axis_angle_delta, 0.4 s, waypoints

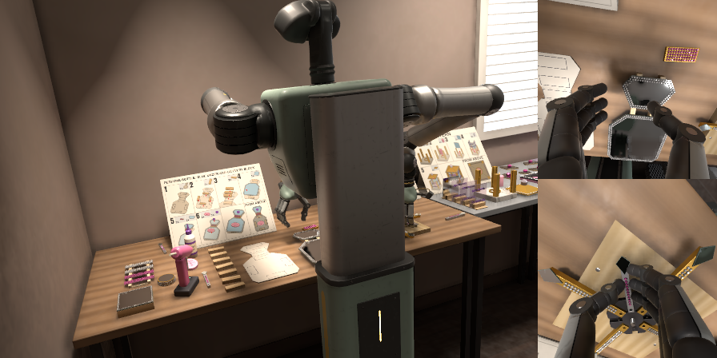R 287 -427 33, 0 0 -100, -66 75 0, 4, tips 0 -12 144, 23 8 147, 0 10 146, -23 11 146. L 414 -21 89, 0 0 -100, 6 -100 0, 57, tips 0 38 145, 23 -37 147, 0 -36 147, -23 -37 147. Base. Camera -872 442 605, 93 -27 -25, -31 -95 -10

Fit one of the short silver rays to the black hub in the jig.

right position: -0.1 0.0 0.1; rotation: 1.00 0.03 -0.03 0.1; gripper: 0.6; thumb: 0.0 -0.1 0.0; index: 0.0 0.1 0.0; middle: 0.0 0.1 0.0; ring: 0.0 0.1 0.0
left position: 0.0 0.0 0.0; rotation: 0.71 0.70 -0.06 0.1; gripper: 5.7; thumb: 0.0 0.0 0.0; index: 0.0 0.0 0.0; middle: 0.0 0.0 0.0; ring: 0.0 0.0 0.0
base: 0.0 0.0 0.0
